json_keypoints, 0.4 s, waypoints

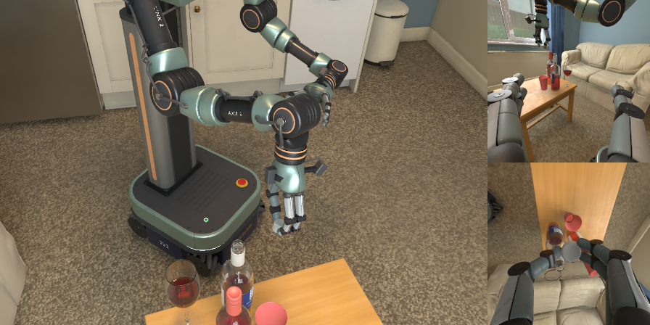R 588 -402 838, 10 -23 -97, 84 -51 20, 22, tips 0 -18 145, 12 20 146, -12 22 146. L 410 23 785, 5 -100 1, -100 -5 0, 126, tips 0 75 145, 12 -74 147, -12 -74 147. Camera 840 -930 1543, -40 61 -68, 83 56 2
{"right": {"points": [576.8, -374.4, 953.8, 570.6, -391.5, 833.3, 606.1, -413.1, 842.0], "thumb": [0.0, -18.2, 145.0], "index": [11.5, 20.3, 146.2], "middle": [-11.5, 22.3, 145.9]}, "left": {"points": [404.2, 142.7, 783.8, 336.8, 19.4, 784.9, 482.8, 26.3, 784.7], "thumb": [0.0, 75.1, 145.4], "index": [11.5, -74.1, 146.5], "middle": [-11.5, -74.1, 146.5]}}

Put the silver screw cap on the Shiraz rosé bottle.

{"right": {"points": [514.8, -518.1, 951.4, 505.5, -499.5, 832.4, 532.8, -506.9, 832.5], "thumb": [0.0, -6.7, 140.7], "index": [11.5, 11.3, 143.7], "middle": [-11.5, 13.2, 143.5]}, "left": {"points": [404.1, 141.8, 784.3, 336.8, 18.5, 785.2, 482.7, 25.3, 785.0]}}
